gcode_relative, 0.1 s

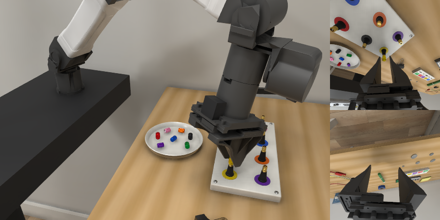R 338 -325 75, 40 14 -91, 9 98 19, 75. L 497 164 58, -15 -20 -97, 77 -64 1, 24. Camera 523 -261 392, -30 81 -50, 94 34 -1

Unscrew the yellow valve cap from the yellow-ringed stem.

T2 G91 G1 X0.0 Y0.0 Z0.0 A0.0 B0.0 C0.0 S23.9
